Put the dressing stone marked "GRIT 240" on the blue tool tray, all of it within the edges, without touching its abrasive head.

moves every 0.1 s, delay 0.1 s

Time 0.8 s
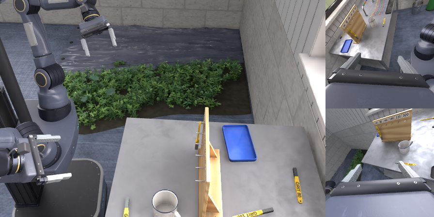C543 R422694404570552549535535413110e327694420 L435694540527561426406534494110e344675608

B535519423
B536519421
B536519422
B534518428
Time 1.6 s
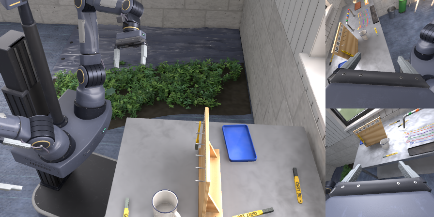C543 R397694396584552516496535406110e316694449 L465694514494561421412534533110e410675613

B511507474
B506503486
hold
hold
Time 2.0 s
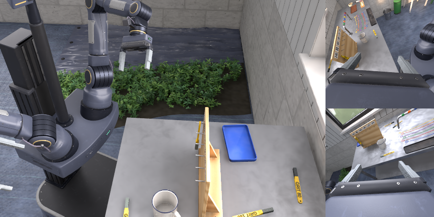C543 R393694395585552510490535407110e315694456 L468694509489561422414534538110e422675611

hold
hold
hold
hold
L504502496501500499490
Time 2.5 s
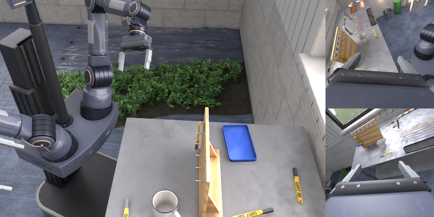C543 R393694395585552510490535407110e315694455 L467694509489561422414534538110e422675611

L508505491502500496477
L515509484507501488500
L520512478513502480463
L525515474518503476500
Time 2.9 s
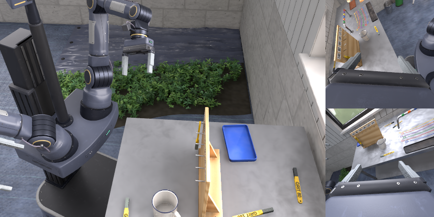C543 R393694395585552510490535407110e315694455 L472697504496568426419541542103e425673608

L528516471520506474464
L530516468521509473500
L531516465521511474480
L533516461522514474500
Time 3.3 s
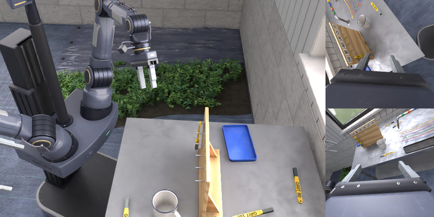C543 R393694395585552510490535407110e315694455 L484704491518584448443552563053e436669592

L535517458522516474493
L535517460522517473500
L536517465522517473500
L535518473522515474500
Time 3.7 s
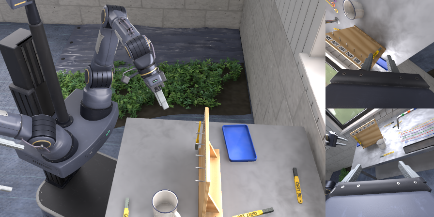C543 R393694395585552510490535407110e315694455 L499711473542586469479542589040e446670567

L535520481523513475500
L532519489523510477500
L528518495522507480500
L521515499515504487500
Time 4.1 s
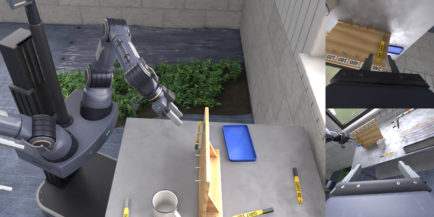C543 R393694395585552510490535407110e315694456 L513719465566574488506511599040e449674548

L514510501507502494500
L507505502
hold
L500500501500500500500
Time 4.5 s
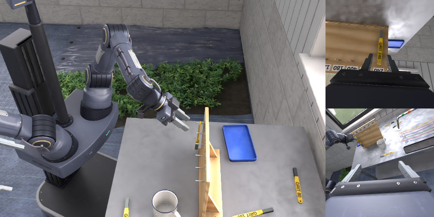C543 R393694395585552510490535407110e315694455 L518723465572570493509500600040e449677542

hold
L500500502
L502502502
L505505501
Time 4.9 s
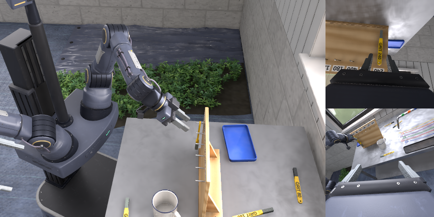C543 R393694395585552510490535407110e315694455 L518724465572570493509500600040e449677542

L511511501
L515515501
L516516501
L513513500
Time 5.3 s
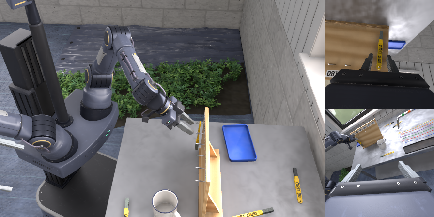C543 R393694395585552510490535407110e315694455 L523729465571570493509500600040e451678541

L510509501
L507505501
L503502501500500500500
hold
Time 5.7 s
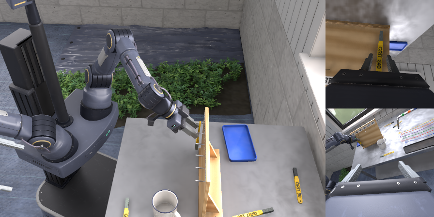C543 R393694395585552510490535407110e315694455 L527733464571570493509500600040e454680539

hold
L500499501500500500460
hold
hold
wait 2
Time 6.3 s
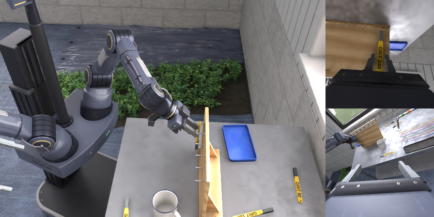C543 R393694395585552510490535407110e315694455 L527733464571570494509500600020e454680539

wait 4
L499499502
hold
L499499502
hold
hold
L494498502
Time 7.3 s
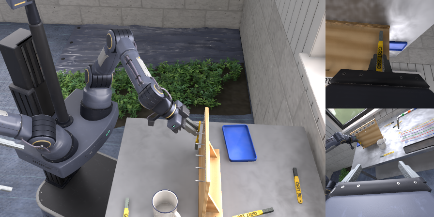C543 R393694395585552510490535407110e315694455 L527733464571570494509500600015e454680539

L489498503
L485497503
L484497504
L486497509499500501500
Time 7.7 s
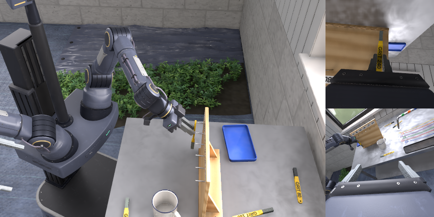C543 R393694395585552510490535407110e315694455 L523732465571570494509500600015e452679540

L490497515498499504500
L500498525495498510500
L511500534491495515500
L523501542485490519500
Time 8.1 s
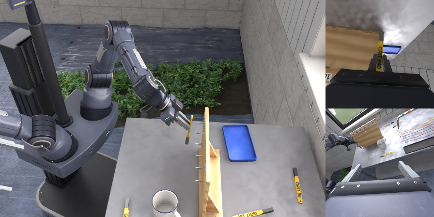C543 R393694395585552510490535407110e315694455 L521731473565576492506506600015e451676547

L531501546481485521500
L539503543479480520500
L546505537477474519500
L548510522476471518500
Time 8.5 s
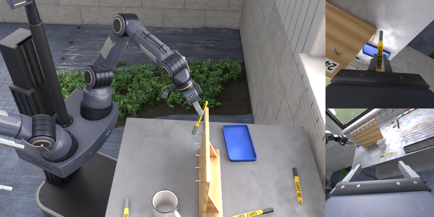C543 R393694395585552510490535407110e315694455 L535733490544588481477531592015e459676561

L550513510474468516500
L547514499474467516500
L542514491473467516500
L536516487473468518500
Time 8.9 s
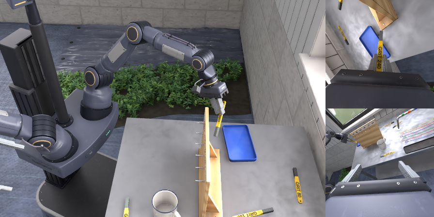C543 R393694395585552510490535407110e315694455 L555738493533588466431547554015e471684561

L531518488474470519500
L525520489475472521500
L519522490475474523500
L513524492476477524500
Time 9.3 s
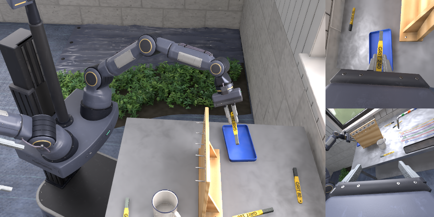C543 R393694395585552510490535407110e315694455 L568747487527581447405532501015e483697558

L509525495479480523500
L505521497486488516500
L501515499494495508500
L499508500498498503500
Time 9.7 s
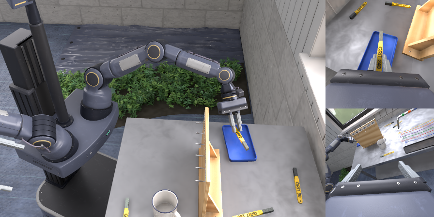C543 R393694395585552510490535407110e315694455 L571756485519572433404501474015e490706560

hold
hold
hold
L500502501
L500507501
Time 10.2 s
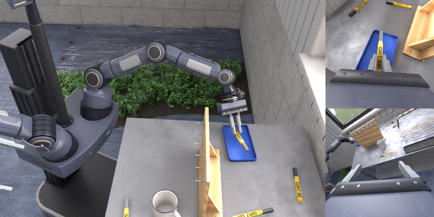C543 R393694395585552510490535407110e315694455 L571758485519572433404500472015e491707560

L501512500
L500515500
L500513501
L500508501
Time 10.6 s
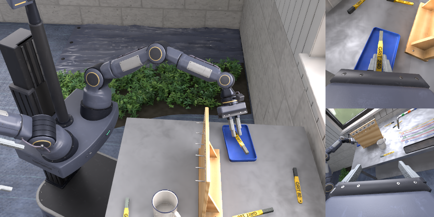C543 R393694395585552510490535407110e315694455 L572763485519572433404500473015e492709560

hold
hold
L499499501
hold
L499499501500500500525
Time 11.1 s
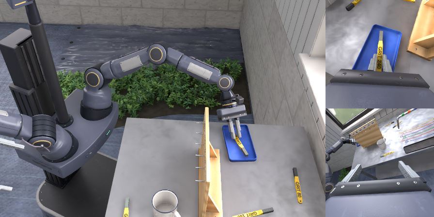C543 R393694395585552510490535407110e315694455 L572765485519572433404500472015e492710560

hold
hold
hold
hold
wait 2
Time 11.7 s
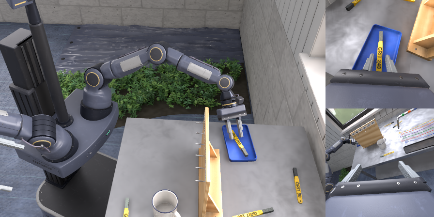C543 R393694395585552510490535407110e315694455 L572765485519572433404500472040e492709560

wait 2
L500494501
L499487502500500500540
L498476505500500500540
L497467509500500500540
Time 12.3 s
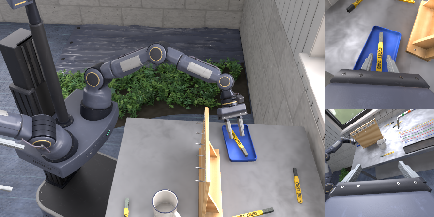C543 R393694395585552510490535407110e315694455 L572763485519572433404500473040e492709560

L496460516500500500540
L494458521500500500540
L494459522500500500540
L494466518500501500538
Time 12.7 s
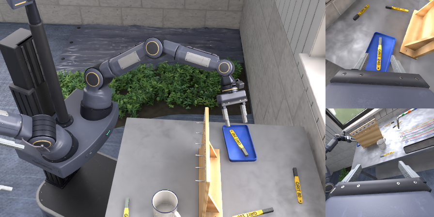C543 R393694395585552510490535407110e315694455 L570747491519572433404500472073e488702564

L496475513
L497483509500500500500
hold
L499497502
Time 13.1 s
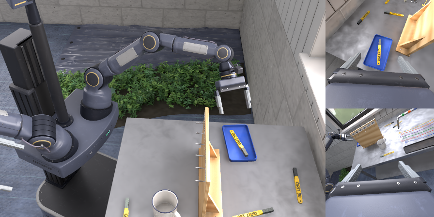C543 R393694395585552510490535407110e315694455 L568736496519572433404500473110e485698566

hold
hold
hold
hold
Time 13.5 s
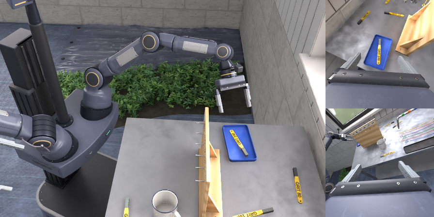C543 R393694395585552510490535407110e315694455 L568735497519572433404500473110e485698566

hold
hold
hold
hold
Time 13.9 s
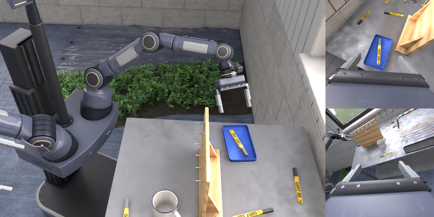C543 R393694395585552510490535407110e315694455 L568735497519572433404500473110e485698566

done
